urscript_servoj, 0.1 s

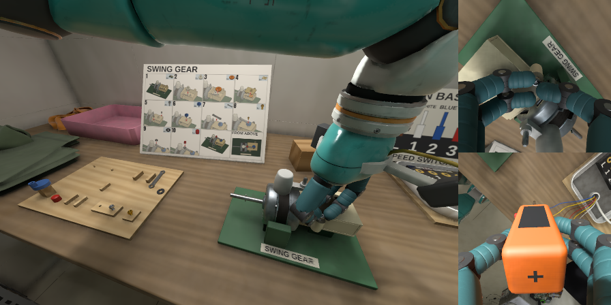R joints 90 100 -58 125 -67 96 -83, 335 -332 327, -1 0 -100, 67 -74 0, 36, tips 0 -26 145, 12 26 146, -12 26 146. L joints 89 13 -78 90 -105 86 -141, 357 -112 82, 3 0 -100, -56 83 -1, 0, tips 0 10 129, 12 -8 131, -12 -6 130. Torso joints 473. Base. Head 5 32. Camera 197 8 286, 84 8 -53, 9 -100 0
servoj([1.5631, 1.7487, -1.0059, 2.1749, -1.1628, 1.6823, -1.4552]) # right
rq_move(183) # right
set_thumb([0.000, -0.026, 0.145]) # right
set_index([0.012, 0.026, 0.146]) # right
set_middle([-0.012, 0.026, 0.146]) # right
servoj([1.5490, 0.2189, -1.3698, 1.5659, -1.8303, 1.4925, -2.4574]) # left
rq_move(255) # left
set_thumb([0.000, 0.010, 0.129]) # left
set_index([0.012, -0.008, 0.131]) # left
set_middle([-0.012, -0.006, 0.130]) # left
set_torso([0.473])
set_base([0.000, 0.000, 0.0000])
set_head([0.0937, 0.5603])

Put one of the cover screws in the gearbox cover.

servoj([1.5647, 1.7480, -1.0048, 2.1740, -1.1612, 1.6847, -1.4544]) # right
rq_move(213) # right
set_thumb([0.000, 0.004, 0.132]) # right
set_index([0.012, 0.002, 0.137]) # right
set_middle([-0.012, 0.001, 0.137]) # right
servoj([1.5471, 0.2189, -1.3710, 1.5666, -1.8322, 1.4908, -2.4564]) # left
rq_move(247) # left
set_thumb([0.000, 0.013, 0.130]) # left
set_index([0.012, -0.010, 0.131]) # left
set_middle([-0.012, -0.008, 0.130]) # left
set_head([0.0925, 0.5587])
